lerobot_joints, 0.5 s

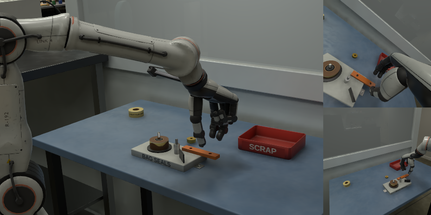R joints 28 -4 111 14 50 -59, 563 -166 86, 0 0 -100, 100 5 0, 43, tips 21 34 177, 33 99 178, 9 99 178, -14 57 94, -30 55 85. Torso joints 285. Base. Camera -379 -959 569, 66 69 -30, 71 -70 -5
{"j1.pos": 27.7, "j2.pos": -4.1, "j3.pos": 111.3, "j4.pos": 13.8, "j5.pos": 49.9, "j6.pos": -58.9, "grip.pos": 32, "thumb_x.pos": 21.4, "thumb_y.pos": 34.4, "thumb_z.pos": 176.6, "index_x.pos": 33.3, "index_y.pos": 98.9, "index_z.pos": 177.8, "middle_x.pos": 8.6, "middle_y.pos": 98.8, "middle_z.pos": 178.1, "ring_x.pos": -13.7, "ring_y.pos": 57.0, "ring_z.pos": 94.0, "little_x.pos": -30.5, "little_y.pos": 55.2, "little_z.pos": 84.6, "t1.pos": 284.7, "forward.pos": 0.0, "left.pos": 0.0, "turn_left.pos": 0.0}

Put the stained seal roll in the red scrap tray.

{"j1.pos": 14.8, "j2.pos": -15.4, "j3.pos": 116.5, "j4.pos": 1.7, "j5.pos": 51.6, "j6.pos": -39.3, "grip.pos": 53, "thumb_x.pos": 21.4, "thumb_y.pos": 19.4, "thumb_z.pos": 176.6, "index_x.pos": 33.3, "index_y.pos": 113.5, "index_z.pos": 177.8, "middle_x.pos": 8.7, "middle_y.pos": 113.0, "middle_z.pos": 178.1, "ring_x.pos": -13.7, "ring_y.pos": 57.1, "ring_z.pos": 93.8, "little_x.pos": -30.3, "little_y.pos": 55.2, "little_z.pos": 84.4, "t1.pos": 284.6, "forward.pos": 0.0, "left.pos": 0.0, "turn_left.pos": 0.0}
